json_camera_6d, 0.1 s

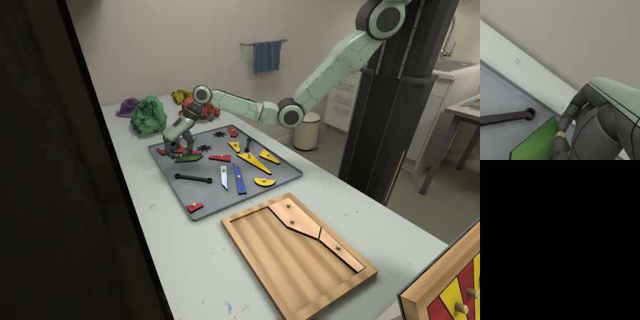R -241 -10 990, -1 86 51, -87 25 -43, 2, tips 22 38 128, 25 65 130, 8 54 76, -13 52 68. Base. Camera 566, -2 -85 -53
{"arm": {"position": [-0.241, -0.010, 0.990], "rotation": [0.499, 0.451, -0.740, -0.866, 0.249, -0.433], "gripper": 0.002, "thumb": [0.022, 0.038, 0.128], "index": [0.025, 0.065, 0.130], "middle": [0.008, 0.054, 0.076], "ring": [-0.013, 0.052, 0.068]}, "base": [0.000, 0.000, 0.000]}

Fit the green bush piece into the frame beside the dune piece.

{"arm": {"position": [-0.241, -0.010, 0.991], "rotation": [0.499, 0.450, -0.740, -0.866, 0.250, -0.432], "gripper": 0.000, "thumb": [0.022, 0.042, 0.127], "index": [0.025, 0.061, 0.128], "middle": [0.008, 0.054, 0.076], "ring": [-0.013, 0.052, 0.068]}, "base": [0.000, 0.000, 0.000]}
